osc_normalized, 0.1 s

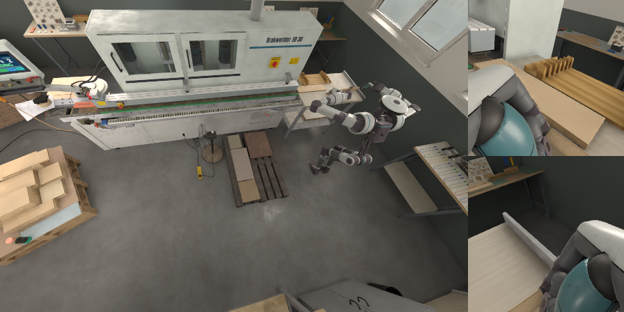R 788 -348 1006, 45 48 -75, 71 -70 -2, 0, tips 30 54 100, 24 69 156, 9 54 93. L 745 102 1001, 64 -30 -71, -52 -85 -10, 0, tips 30 -55 100, 23 -74 157, 9 -55 93. Base. Camera -754 1813 2396, 43 -14 -89, -15 -99 9

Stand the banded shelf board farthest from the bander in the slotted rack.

[0.074, 0.084, 0.056, 0.000, 0.000, 0.000, 1.00, 0.000, 0.000, 0.000, -0.003, -0.007, -0.003, 0.000, 0.000, 0.000, 0.079, 0.083, 0.054, 0.000, 0.000, 0.000, 1.00, 0.000, 0.000, 0.000, 0.000, 0.006, -0.003, 0.000, 0.000, 0.000, 0.000, 0.000, 0.000]
